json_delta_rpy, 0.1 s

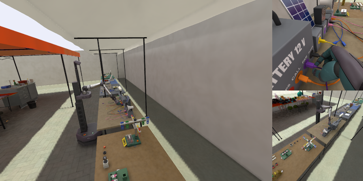R 689 -362 50, 62 2 -79, 3 -100 0, 0, tips 15 36 124, 16 58 125, 6 44 68, -10 41 62, -22 39 55. Base. Camera 386 -2406 882, 28 92 -27, 95 -31 -5

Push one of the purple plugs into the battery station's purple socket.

{"arm": {"position": {"x": -0.3, "y": 0.0, "z": 0.3}, "grip": 0.12, "thumb": {"thumb_x": -0.4, "thumb_y": 1.2, "thumb_z": 0.3}, "index": {"index_x": 0.0, "index_y": 2.1, "index_z": 0.0}, "ring": {"ring_x": 0.6, "ring_y": 0.2, "ring_z": 1.9}}}
